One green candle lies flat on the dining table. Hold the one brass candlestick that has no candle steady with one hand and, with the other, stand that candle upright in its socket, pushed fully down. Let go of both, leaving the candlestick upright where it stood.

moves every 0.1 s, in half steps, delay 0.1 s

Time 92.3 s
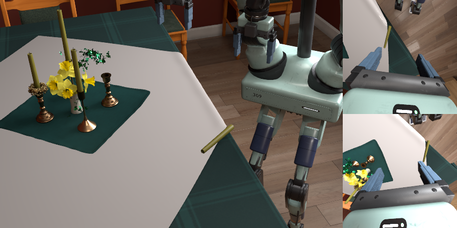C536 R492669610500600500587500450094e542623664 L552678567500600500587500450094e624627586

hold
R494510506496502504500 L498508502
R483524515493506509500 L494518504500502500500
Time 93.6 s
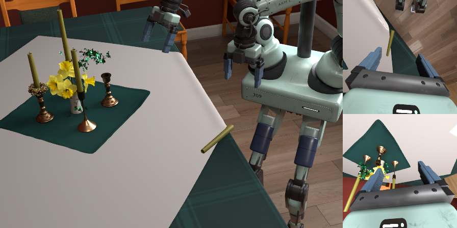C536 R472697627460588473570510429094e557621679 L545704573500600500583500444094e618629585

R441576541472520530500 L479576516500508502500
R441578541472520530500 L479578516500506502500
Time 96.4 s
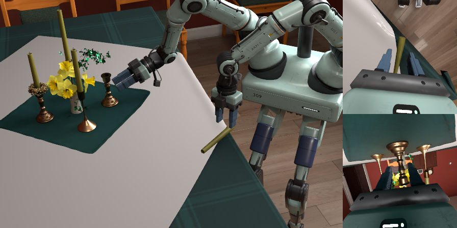C536 R431741634415537464539500408044e508653631 L533748576500600500576500435044e595645582

R456520479 L496544496
R471514488 L500530500
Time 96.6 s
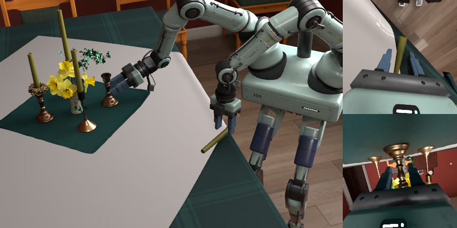C536 R425744632415537464539500408044e506657629 L533754575501600500575500434044e592648581

R481508493 L500520500
R488504495 L500512500
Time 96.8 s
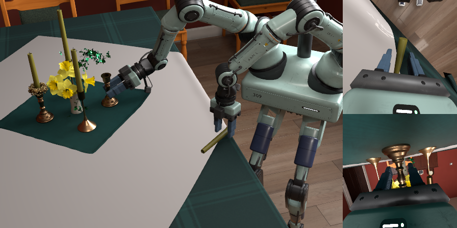C536 R423745631415537464539500408044e505659628 L533756575500600500575500434044e590650580

hold
hold
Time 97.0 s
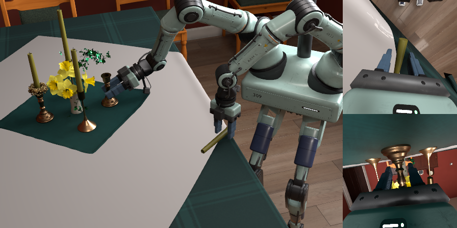C536 R422745630415537464539500408044e505660628 L533757575500600500575500434044e590650580

hold
R500502500500500500460 L500500500500500500460
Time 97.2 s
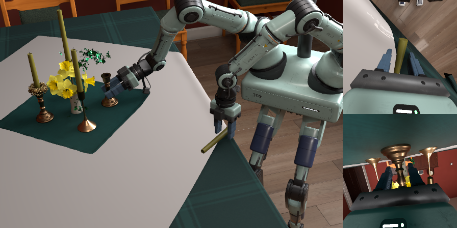C536 R422745630415537464539500408044e504660628 L533757575500600500576500434044e590650580

R500502500500500500460 L500500500500500500460
R500500500500500500472 L500500500500500500460
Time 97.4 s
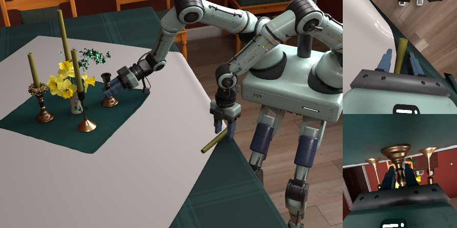C536 R422745630414537464539500408019e505660628 L533757575500600500576500434027e590650580

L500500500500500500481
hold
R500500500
